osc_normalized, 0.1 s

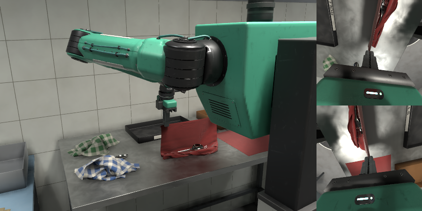R 445 -186 166, 8 -1 -100, 99 -9 8, 2. L 471 71 165, 9 -2 -100, -99 10 -9, 2. Base. Camera -508 642 567, 85 -46 -27, -48 -87 -3

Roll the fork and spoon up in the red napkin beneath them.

[-0.020, 0.005, 0.027, 0.000, 0.000, 0.000, 0.94, -0.023, 0.003, 0.026, 0.000, 0.000, 0.000, 0.94, 0.000, 0.000, 0.000]
